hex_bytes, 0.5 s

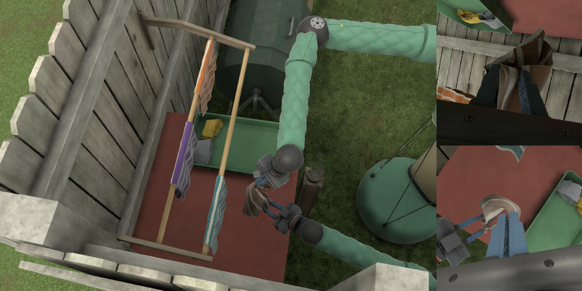R 34 1380 476, -44 90 -4, -56 -24 79, 3. L 72 1587 440, -70 41 58, -63 1 -77, 27. Base. Camera 1820, -7 91 41, 100 8 0

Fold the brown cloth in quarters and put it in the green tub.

800800800800800800F348087FE82F800800800DB0800800800
